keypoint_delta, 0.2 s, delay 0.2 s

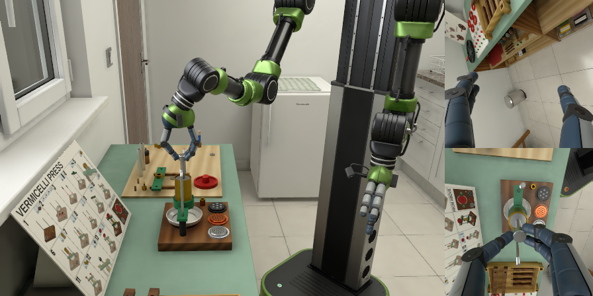R -112 433 1032, 4 100 2, 98 -5 18, 13, tips 0 -16 144, 12 14 146, -12 14 146. L 365 515 820, -34 70 -63, 33 71 62, 126, tips 0 75 145, 12 -74 147, -12 -74 147. Base. Camera 683, 0 37 93, 100 -1 0

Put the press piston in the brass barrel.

R501541500513499502487501498t500507498i500495498m500494497 L500500500m500499500 B500500500
